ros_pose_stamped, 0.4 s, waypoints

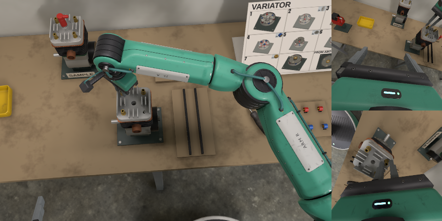R 721 -22 251, -1 0 -100, 95 30 -1, 17. L 546 352 363, 72 -29 -64, -38 -93 -1, 110. Base. Camera 305 87 1113, 31 -20 -93, -55 -83 -1
right_pose: {position: {x: 0.7207, y: -0.0221, z: 0.2506}, orientation: {x: -0.591, y: -0.807, z: 0.001, w: 0.003}}
right_gripper: {position: 0.0170}
left_pose: {position: {x: 0.5458, y: 0.3516, z: 0.3626}, orientation: {x: 0.887, y: -0.175, z: 0.420, w: 0.079}}
left_gripper: {position: 0.1100}
base: {forward: 0.0000, left: 0.0000, turn_left: 0.000}

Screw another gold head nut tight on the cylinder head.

right_pose: {position: {x: 0.7201, y: -0.0219, z: 0.2506}, orientation: {x: -0.152, y: -0.988, z: 0.001, w: 0.003}}
left_pose: {position: {x: 0.5460, y: 0.3516, z: 0.3625}, orientation: {x: 0.887, y: -0.175, z: 0.420, w: 0.079}}
